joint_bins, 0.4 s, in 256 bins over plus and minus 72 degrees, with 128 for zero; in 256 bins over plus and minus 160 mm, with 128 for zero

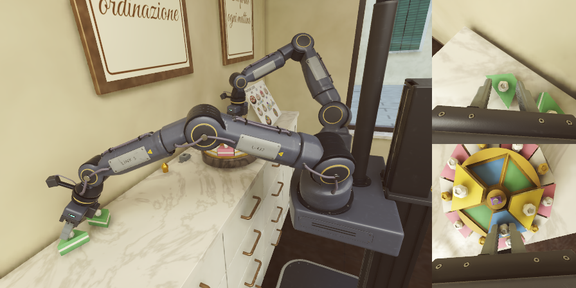R joints 8 30 33 98 -42 66 51, 473 -143 154, 8 -3 -100, -17 -99 2, 18. L joints 23 60 -13 39 -11 36 7, 706 572 65, 50 31 -81, 52 -85 0, 42. Torso joints 571. Base. Camera 43 817 516, 46 -80 -38, -88 -47 -8

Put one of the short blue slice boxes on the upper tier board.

128 124 127 137 123 118 134 78 128 129 128 128 128 126 128 32 128 128 128 128
